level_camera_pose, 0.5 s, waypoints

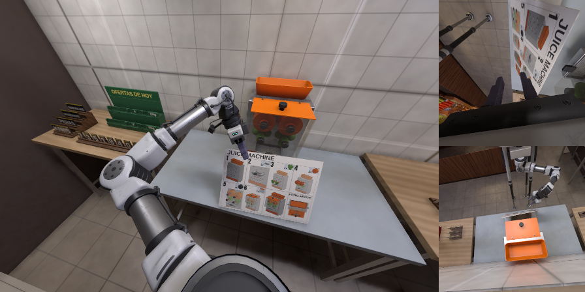R 98 388 407, 40 87 -29, 7 29 95, 35. Base. Camera 717, 0 65 76, 100 0 0
R524597352540587471507529595035 B500500500

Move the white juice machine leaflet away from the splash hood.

done
